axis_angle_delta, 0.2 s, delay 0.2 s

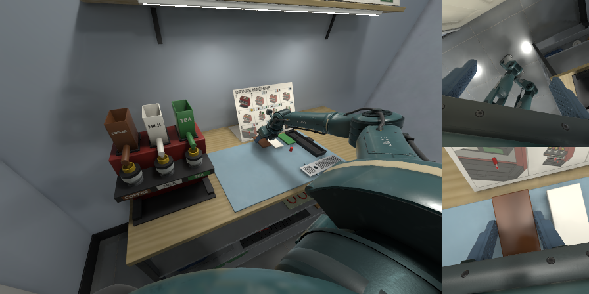R 531 -605 60, 49 -13 -86, -20 -98 3, 55. L 340 400 350, 0 -1 -100, 64 -76 1, 110. Base. Head -34 38. Camera 101 -48 529, 65 -44 -62, -56 -83 0

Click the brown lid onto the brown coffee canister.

right position: 0.0 0.0 0.9; rotation: 0.66 0.73 0.20 0.1; gripper: 4.5
left position: 0.0 0.0 0.0
base: 0.0 0.0 0.0
head: 0.1 0.0
